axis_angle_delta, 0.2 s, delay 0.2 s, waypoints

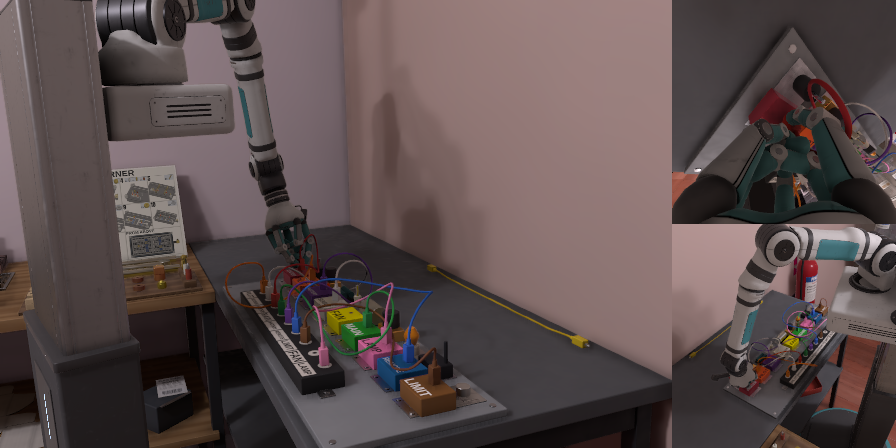R 457 230 62, 7 -39 -92, -44 -84 33, 17, tips 0 12 129, 15 -2 147, -14 -19 84, -7 12 146, 15 8 110. Base. Camera -278 -1054 445, 54 82 -19, 83 -56 -4

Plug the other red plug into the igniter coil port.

position: 0.1 0.0 -0.2; rotation: 0.99 0.13 0.00 2.9; gripper: 0.2; thumb: 0.0 0.6 -0.5; index: -0.9 0.2 -0.4; middle: 0.1 0.2 0.8; ring: 0.6 -0.8 -0.6; little: 0.4 -0.2 -0.8
base: -0.1 0.1 0.0
